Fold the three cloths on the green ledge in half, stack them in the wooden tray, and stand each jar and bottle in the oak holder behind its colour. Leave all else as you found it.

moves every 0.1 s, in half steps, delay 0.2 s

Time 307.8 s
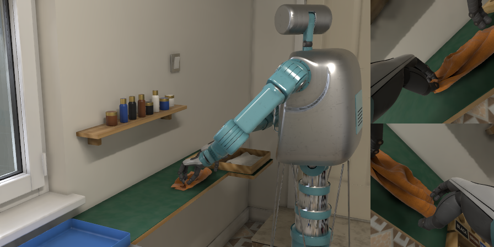C512 R524658746496600502412496547065t515507624i521587626m504587625e607603776 L501660705478597513584526452001t515459623i521444625m504443624e536591619

R500500500499500496500
hold
R501500499500500497500
hold
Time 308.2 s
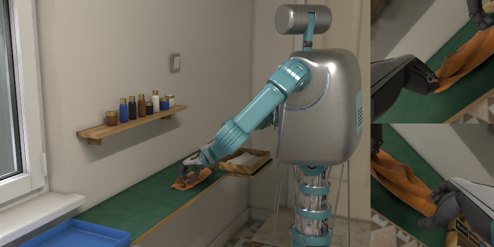C512 R524658745499600500412499548065t515507624i521587626m504587625e607603776 L501660705478597513584526452001t515459623i521444625m504443624e536591619

R500500500
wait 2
R500502500
R499504501
R497506500499502501500
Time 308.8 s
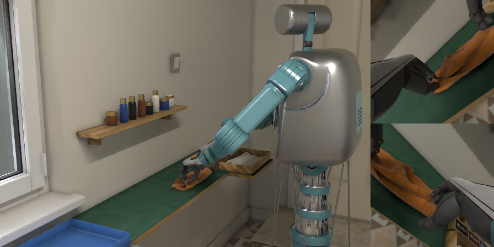C512 R524658745500600500412500548065t515507624i521587626m504587625e606603776 L501660705478597513584526452001t515459623i521444625m504443624e536591619

R497508500e496498501
R497510500
R496512501
R497512500
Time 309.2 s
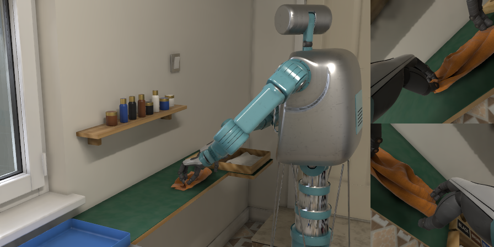C512 R524660745500600500412500548065t515507624i521587626m504587625e606603776 L501660705478597513584526452001t515459623i521444625m504443624e536591619

R500512500
R500512500
R500512500
R500510500
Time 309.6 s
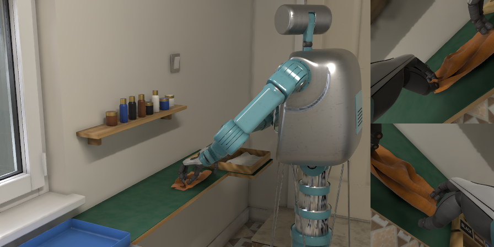C512 R523662745500600500412500548065t515507624i521587626m504587625e606603775 L501660705478597513584526452001t515459623i521444625m504443624e536591619

R500508500
Ri501499500
hold
hold
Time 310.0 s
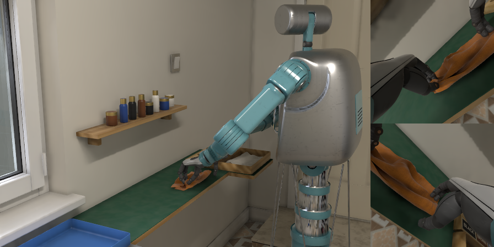C512 R523664746500600500412500548065t515507624i521587625m504587625e606603774 L501660705478597513584526452001t515459623i521444625m504443624e536591619

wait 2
R503500500
R506500497
R507502496
R510500496
R513500496
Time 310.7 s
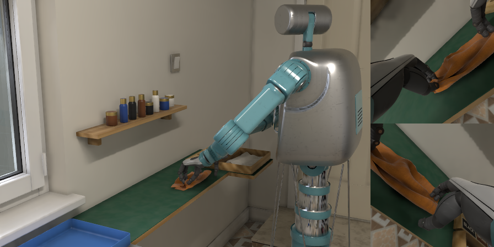C512 R524664745500600500412500548065t515507624i521587625m504587625e607604774 L501660705478597513584526452001t515459623i521444625m504443624e536591619

R513502496501498499500
R514502494
R514500494
R514500494
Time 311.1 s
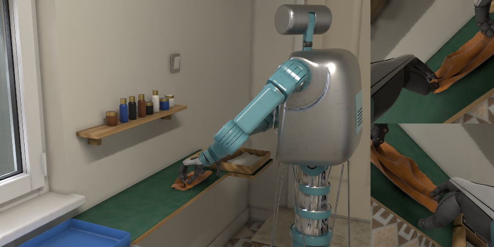C512 R527664744500600500412500548065t515507624i522587626m504587625e608604775 L501660705478597513584526452001t515459623i521444625m504443624e536591619

R515500493
R515502493
R514502494
R513502496
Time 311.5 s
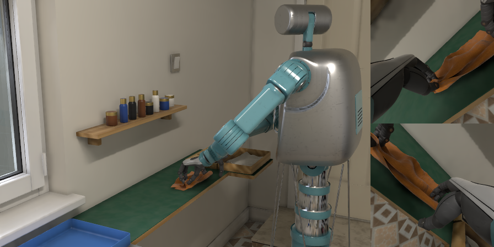C512 R530664743500600500412500548065t515507624i522587626m504587625e610606775 L501660705478597513584526452001t515459623i521444625m504443624e536591619

R511500497
R508500497
hold
R501500499
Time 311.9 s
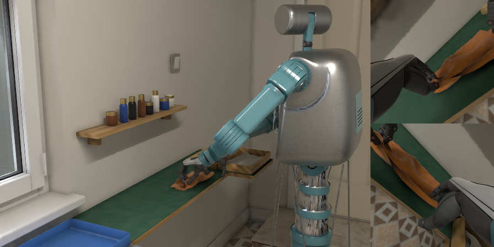C512 R533664742500600500412500548065t515507624i522587626m504587625e612606775 L501660705478597513584526452001t515459623i521444625m504443624e536591619

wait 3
R501500499
R504500499
R507500498
R508502497
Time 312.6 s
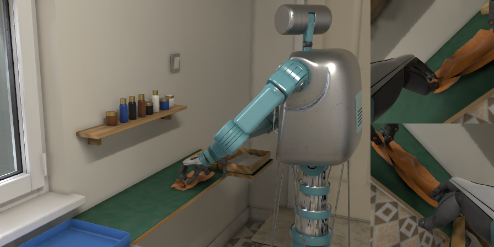C512 R533664741500600500412500548065t515507624i522587626m504587625e612607775 L501660705478597513584526452001t515459623i521444625m504443624e536591619

R511502494
R514500494
R514500494500502500500
R514500494e504500504
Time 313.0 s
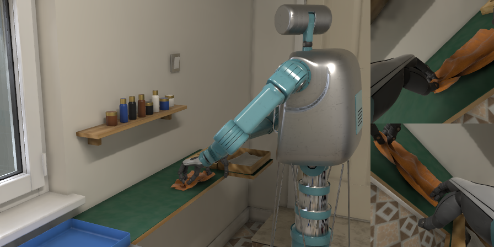C512 R535664740500600500412500548065t515507624i522587626m504587625e614607776 L501660705478597513584526452001t515459623i521444625m504443624e536591619

R513500493
R514500494
R514500494
R513500493
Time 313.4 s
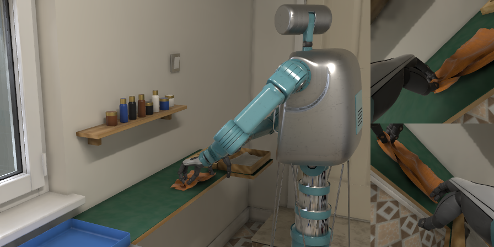C512 R538664739500600500412500548065t515507624i522587626m504587625e615608776 L501660705478597513584526452001t515459623i521444625m504443624e536591619

R511502494
R510502496
R508500497
R506500497
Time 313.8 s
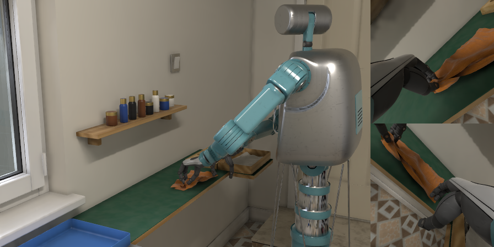C512 R541664738500600500412500548065t515507624i522587626m504587625e617609776 L501660705478597513584526452001t515459623i521444625m504443624e536591619

hold
R500500500
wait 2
R500496500
R500494500
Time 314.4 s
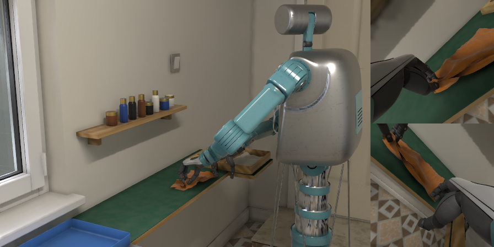C512 R542664738500600500412500548065t515507624i522587626m504587625e617609776 L501660705478597513584526452001t515459623i521444625m504443624e536591619

R499490501
R499486501499498501500
R496482501
R492482503
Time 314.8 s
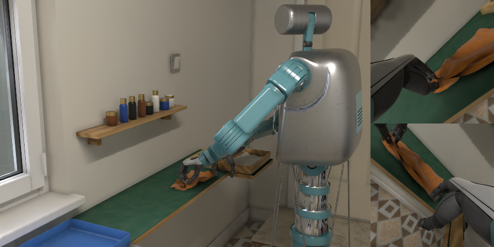C512 R541662738500600500412500548065t515507624i522587626m504587625e617608777 L501660705478597513584526452001t515459623i521444625m504443624e536591619

R485482504
R479486507
R475492512
R472498512
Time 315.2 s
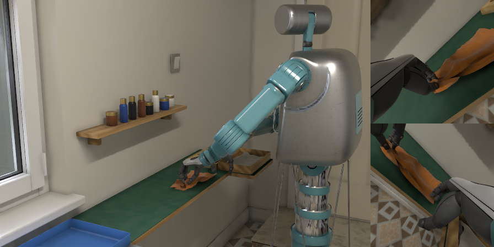C512 R539659739500600499412500548065t515507624i522587626m504587625e615607777 L501660705478597513584526452001t515459623i521444625m504443624e536591619

R473504510
R476510510
R485516507e487494499
R492520503
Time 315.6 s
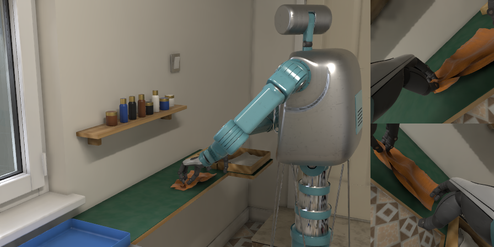C512 R533659741500600499412500548065t515507624i522587626m504587625e612606776 L501660705478597513584526452001t515459623i521444625m504443624e536591619

R497518500
R500516500
R500512500
R500508500
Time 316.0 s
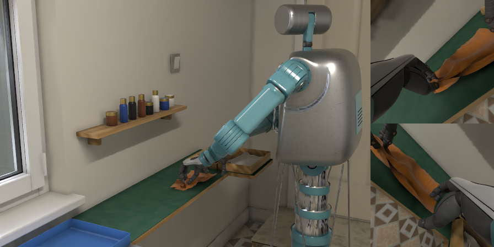C512 R532663742500600500412500548065t515507624i522587626m504587625e611606776 L501660705478597513584526452001t515459623i521444625m504443624e536591619

R500504500
hold
hold
R501500499
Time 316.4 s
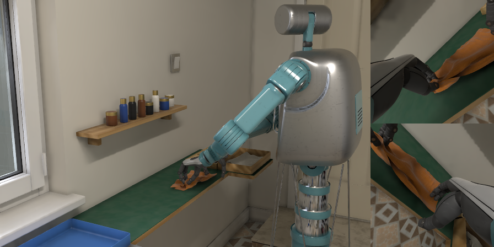C512 R532664742500600499412500548065t515507624i522587626m504587625e611606775 L501660705478597513584526452001t515459623i521444625m504443624e536591619

R504500499
R507500498501500499500
R508502497
R510502496
R511500494
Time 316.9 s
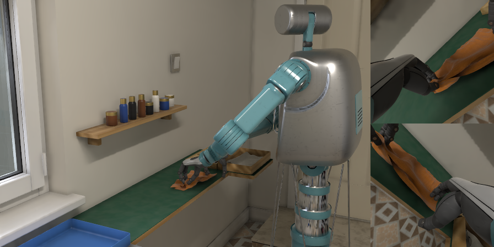C512 R533665741500600500412500548065t515507624i522587626m504587625e612606775 L501660705478597513584526452001t515459623i521444625m504443624e536591619

R513500496
R513500496
R513502496
R514502494
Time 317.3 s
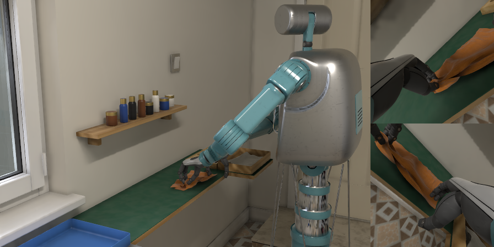C512 R536665740500600500412500548065t515507624i522587626m504587625e614607776 L501660705478597513584526452001t515459623i521444625m504443624e536591619

R514500494
R513500496
R510500496
R508500494
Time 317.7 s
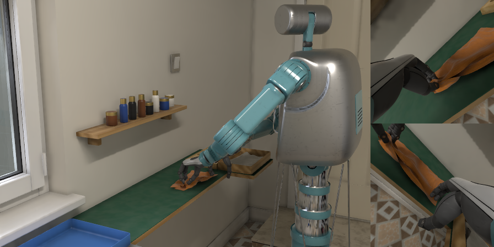C512 R538665739500600500412500548065t515507624i522587626m504587625e615608776 L501660705478597513584526452001t515459623i521444625m504443624e536591619

R507500496
R504500499
R503500500
hold
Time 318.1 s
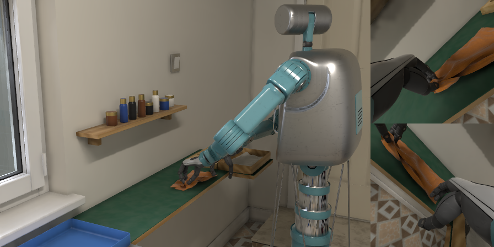C512 R540665738500600500412500548065t515507624i522587626m504587625e616608776 L501660705478597513584526452001t515459623i521444625m504443624e536591619

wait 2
R500496500
R497492500
R496488501500502500500
R493484502
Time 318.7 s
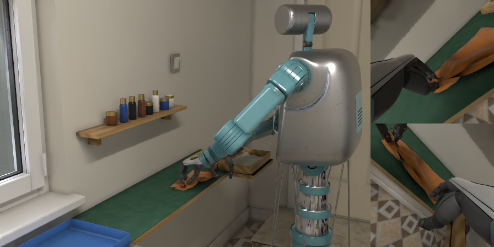C512 R540664738500600500412500548065t515507624i522587626m504587625e616608776 L501660705478597513584526452001t515459623i521444625m504443624e536591619

R487484504
R482488507
R478492512
R475498512e483488503
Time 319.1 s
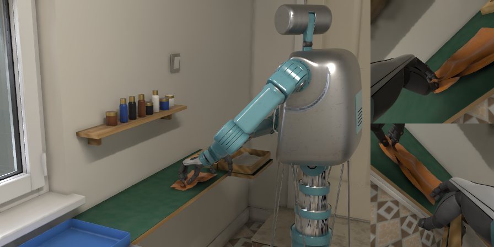C512 R538661739500600500412500548065t515507624i522587626m504587625e614608776 L501660705478597513584526452001t515459623i521444625m504443624e536591619

R479506510
R482512510
R489516506
R494516503
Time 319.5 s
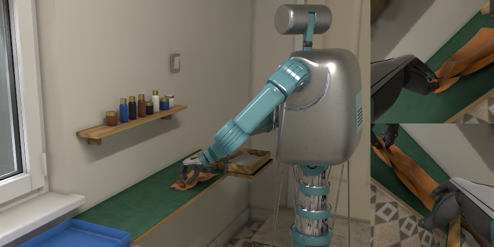C512 R533661741500600500412500548065t515507624i522587626m504587625e612606776 L501660705478597513584526452001t515459623i521444625m504443624e536591619

R499514499
R500510500
hold
R500502500
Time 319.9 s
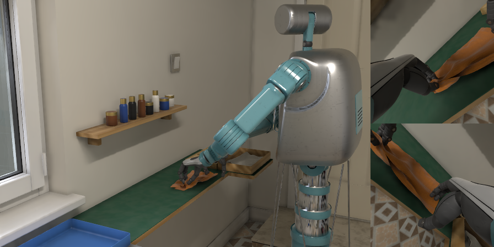C512 R532664742500600500412500548065t515507624i522587626m504587625e611606775 L501660705478597513584526452001t515459623i521444625m504443624e536591619

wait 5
Rm500501501
hold
hold
R501502499
hold
R500502500499498499500
R500500500
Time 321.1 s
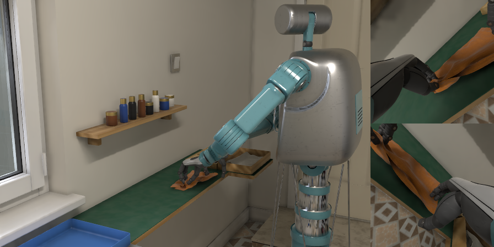C512 R532665742500600500413500548065t515507624i522587626m504587626e612606775 L501660705478597513584526452001t515459623i521444625m504443624e536591619

hold
R500502500500500500500
hold
hold
Rm500500499
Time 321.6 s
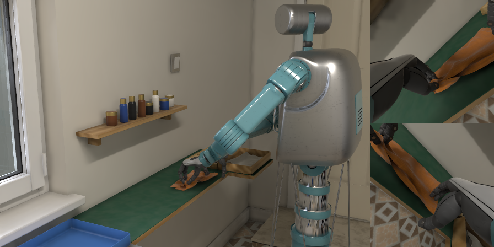C512 R532665742500600500412500548065t515507624i522587626m504587626e612606775 L501660705478597513584526452001t515459623i521444625m504443624e536591619

R501500499
hold
R504500499m500499500
R506502497
R507502496
R507500496
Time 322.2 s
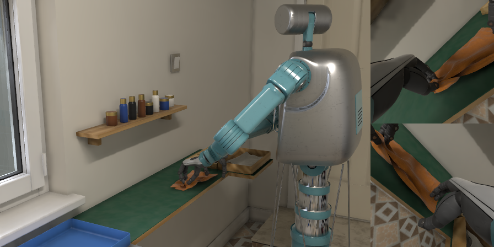C512 R533665741500600500412500548065t515507624i522587626m504587625e612606775 L501660705478597513584526452001t515459623i521444625m504443624e536591619

R510500496
R511502494
R513502493m500499501
R511502494
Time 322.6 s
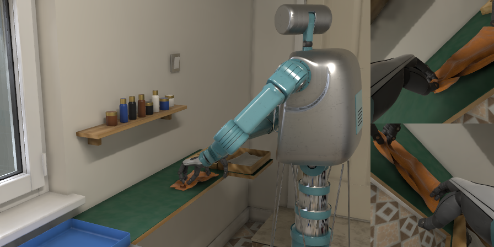C512 R535665740500600500412500548065t515507624i522587626m504587625e613607775 L501660705478597513584526452001t515459623i521444625m504443624e536591619

R513502496
R514502494i499499500
R511502494
R510502496
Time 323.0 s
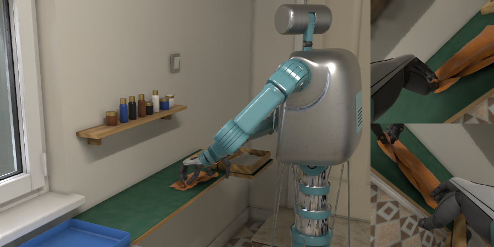C512 R537665739500600500412500548066t515507624i522587625m504588626e615608775 L501660705478597513584526452001t515459623i521444625m504443624e536591619

R510502496m501497500
R507502496m501497499
R506502497
hold
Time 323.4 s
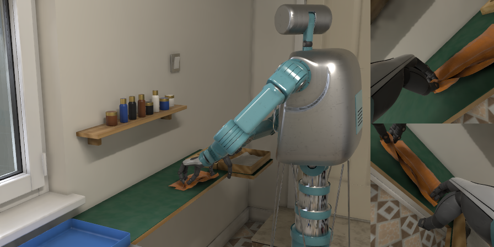C512 R539665738500600500412500548065t515507624i521587625m504588626e616608775 L501660705478597513584526452001t515459623i521444625m504443624e536591619

R501500499m500498500
hold
Rm499499500
hold
Rt500504500i500498500m499497500
R499502501t500506500i500495500m500495500
R494502503t500506500
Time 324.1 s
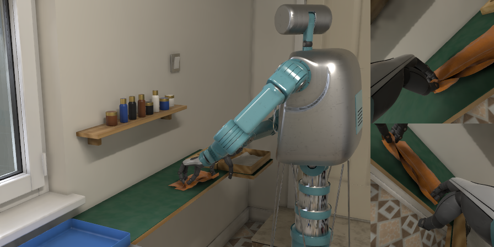C512 R540665738500600500412500548064t515507624i521586625m504586625e616609775 L501660705478597513584526452001t515459623i521444625m504443624e536591619

R494500503t500505500i500495500m500495500
R494500503t500505500i500495500m500495500
R494500503i501495500m500495500
R494500503t500504500i501495500m500495500
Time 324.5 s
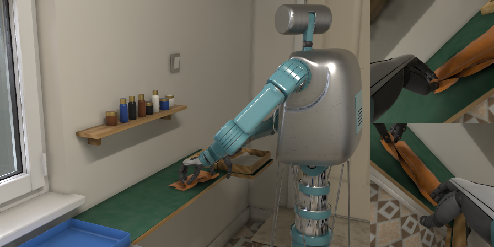C512 R538665739500600500412500548052t516514624i521581625m504580625e616608775 L501660705478597513584526452001t515459623i521444625m504443624e536591619

R494500503t500503500i500495500m500495500
R494500503t500504500i500495500m500495500
R496502504i500495500m500495500
R496502504t499503500i500495500m500495500
